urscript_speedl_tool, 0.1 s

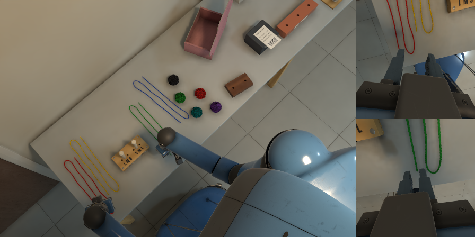R -45 1506 329, 0 100 0, 73 0 68, 16. L -293 1398 92, -9 96 26, 94 0 34, 42. Base. Camera 2366, 0 95 30, 100 0 0

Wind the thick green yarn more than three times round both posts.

speedl(in_tool([0.003, 0.004, 0.105, 0.00, 0.00, 0.00]), a=5) # right
rq_move(210) # right
speedl(in_tool([0.000, 0.000, 0.000, 0.00, 0.00, 0.00]), a=5) # left
rq_move(140) # left
set_base([0.000, 0.000, 0.00])
